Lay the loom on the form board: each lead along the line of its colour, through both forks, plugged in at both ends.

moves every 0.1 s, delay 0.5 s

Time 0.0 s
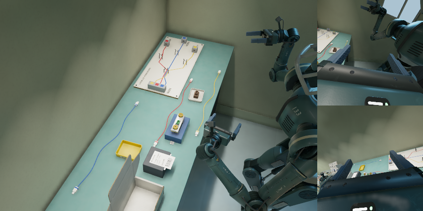C546 R616700569400507503505527596110e678770580 L578737460555507583583494445110e598775379

hold
R498501501499500499500 L497502500499499499500
R495504501498501499495 L492505500498497498495
R489508502497503497500 L485509501495493497500
R484511503496504495497 L477513501492489496497
R481514503494504494500 L471516501491487495500
R480516503493505494500 L469519501490485494500
R480516502493505494500 L468519501490485493500
R480517501494505494495 L468519500490484493495
R480517501494505494500 L468518500491484494500
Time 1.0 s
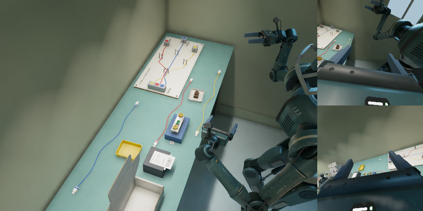C546 R613702570401510505508530595102e679770580 L574740461550509586587489451102e599775378

R480517500494506494500 L469518500491484494500
R481517499494506494500 L469517499491484494500
R482518497493506494495 L470517498491484494495
R482518496493505494500 L471517498492484494500
R482518495494505494500 L472516498492484494500
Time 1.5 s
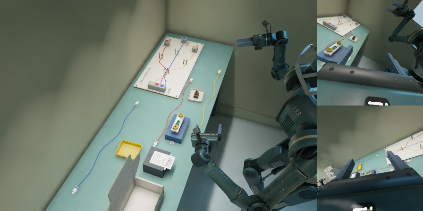C546 R602711571403522512520539590097e681767581 L557750461527521594594471480097e598772373

R482518494494506494500 L472515497492483494500
R483518494494507494495 L473515497492483494495
R484519493495507494500 L474515497493484494500
R484520492495506494497 L475514497493484494497
R484520491494506494500 L477513496493483494500
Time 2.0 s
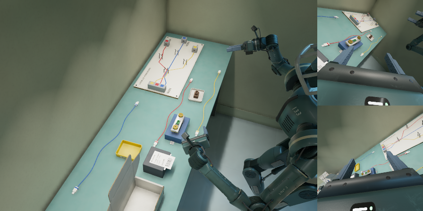C546 R592720569408535518534547582092e681761585 L541759460503534594591460512092e598769371

R484520489494507494500 L478513495493483494500
R485520488494507494500 L480512495493483494500
R485520488495507494495 L481512495493483493495
R485520487495507494500e471504491 L482510496494483494500
R485521485495507494500e473499493 L484510495494483494500e494499509
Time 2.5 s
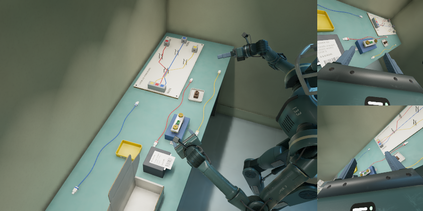C546 R583730566415547525549550572084e675753589 L527767459480548586577454544084e595766370

R485520485495507494500e477496495 L486510495494483494500
R486520485496507495495e478491495 L486510495494483493495
R486520484496508495500e478490495 L487509495494483494500
R486521484496508495500e478489494 L489508495494483494500
R486520483496508495500e477489493 L491508494494483494500
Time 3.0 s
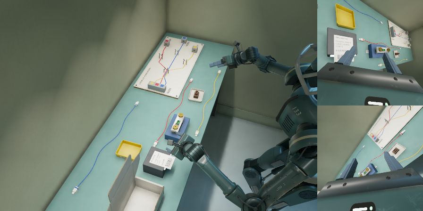C546 R575740559425559530563550560079e659756585 L516773456462561570553453570079e592763372

R487521483496508495495e477489492 L492508494494483494495
R487521482496508495500e477489491 L493508494494483494500
R487520483496508495500e477488489 L493506494494482494500
R486520482496509495500e476489487 L494506494494482494500
R487521482497509495495e477488487 L495506495495483494495
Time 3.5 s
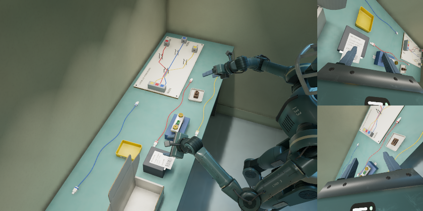C546 R567751550436568536576547546074e646752581 L510778453451573548523457587074e589762377

R487520482497509496500e477488485 L496506494495483494500
R487520482497509496497e478487485 L497506494494482494497
R487520483497509496500e478487483 L498505494494482495500
R487520483498509496500e479487482 L498504494495483495500
R487519483498509496500e479487480 L498504494495483495500e491485514
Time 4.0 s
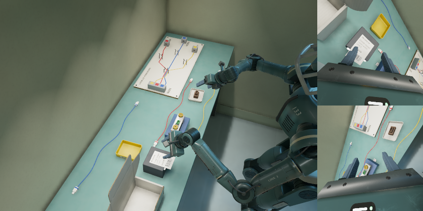C546 R560762541449576540586541530065e634746576 L506782450448582523489466594065e585760385

R487519483498509496495e480490478 L498504495495482496495e489478512
R487519484498509496500e481498475 L498503495495482496500e490477513
R487520484498509497500 L499503495495482496500e492480516
R487519484499509497500 L499503495495483496500e494484519
R488518486499509497500 L499503496495484497500e495485520
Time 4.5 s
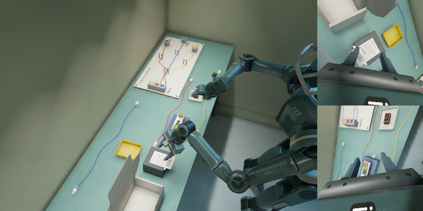C546 R553773532463581545593535513061e622739567 L505785446454589499456478587061e581757395

R490515488499508497500 L499502497496486497500e497488519
R494510492499505498500 L499501498498490498500
R497505496 L500500499499494499500
R499502499500501500500 L500500499
hold
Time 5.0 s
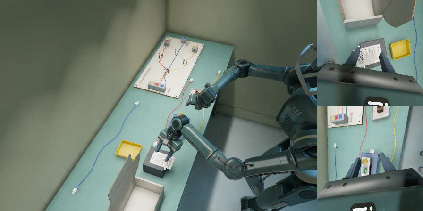C546 R546783523477585548596529496056e612738553 L504787444465591477429490570056e576747403

hold
hold
B503499500
B511498499
B522496499
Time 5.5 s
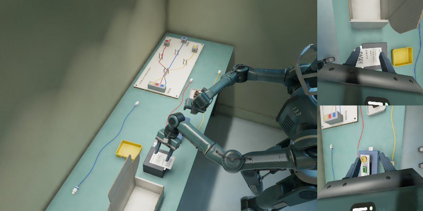C546 R544787520483586549596526488056e609740545 L503787443470591470420494560056e575743409

B534494498
B544492498
B552490497
R499500500 B558489497
B562488496
B565488496
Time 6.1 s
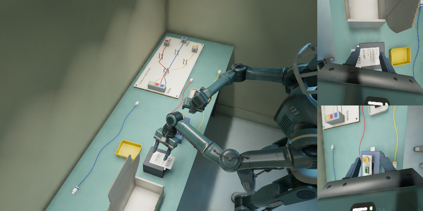C546 R540787522482586549596526488056e605740547 L500787445470591470420493560056e571744411

B567487496
B566488497
B562488497
B557489497
B549491497
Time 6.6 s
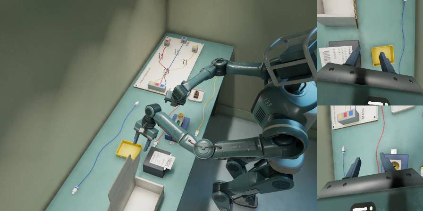C546 R515787536483586549596526487056e580740560 L474787459470591470421494561056e545744424

B540493498
B531494498
B521496499
B510498499
hold
